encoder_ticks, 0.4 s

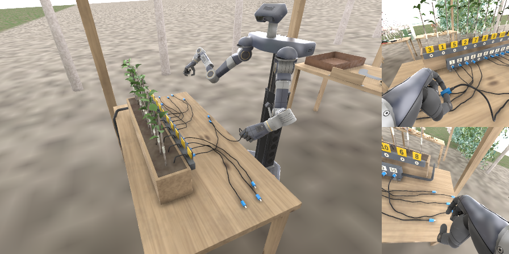R joints 27 57 54 84 -4 -110 -46, 424 -542 219, 11 28 -95, 94 -35 0, 15, tips 17 26 106, 17 68 108, 7 43 74, -10 40 66, -21 39 59. L joints 54 37 -4 77 56 -97 -25, 488 426 186, 12 -52 -84, -99 0 -14, 3, tips 19 -33 106, 18 -58 108, 7 -45 62, -10 -43 56, -22 -42 51. Torso joints 687. Base. Camera 1076 1164 854, -29 -79 -55, -92 38 -5
2360,2691,2661,3001,1997,799,1522,15,17,26,106,17,68,108,7,43,74,-10,40,66,-21,39,59,2660,2472,2004,2925,2684,945,1762,3,19,-33,106,18,-58,108,7,-45,62,-10,-43,56,-22,-42,51,687,0,0,2048

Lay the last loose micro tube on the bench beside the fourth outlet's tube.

2361,2690,2662,3001,1998,799,1522,15,17,26,106,17,69,108,7,43,74,-10,40,66,-21,39,59,2678,2487,1960,2762,2638,1001,1685,0,19,-38,103,20,-51,103,7,-45,62,-10,-44,55,-21,-41,51,688,0,0,2048
